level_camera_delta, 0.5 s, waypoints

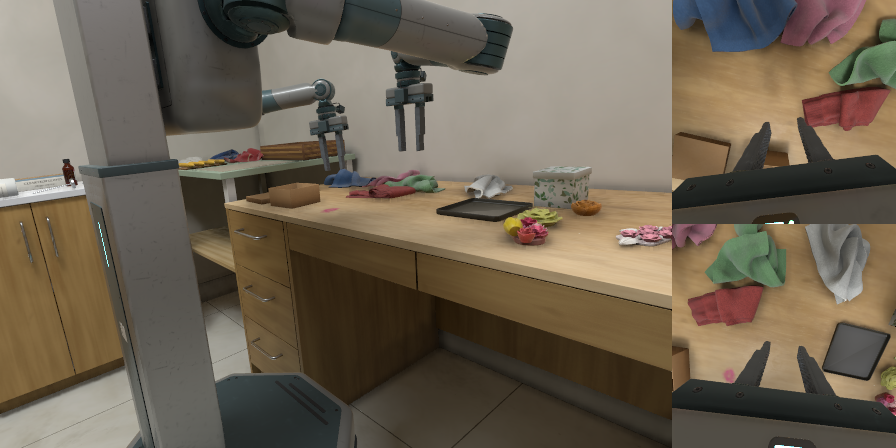R 209 69 1167, 0 100 0, 69 0 -72, 50. L -16 129 1420, 6 100 -3, 88 -7 -47, 49. Base. Camera 962, -2 23 97, 100 9 0

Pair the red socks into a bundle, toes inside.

R500500500 L554546461498499496499 B500500500
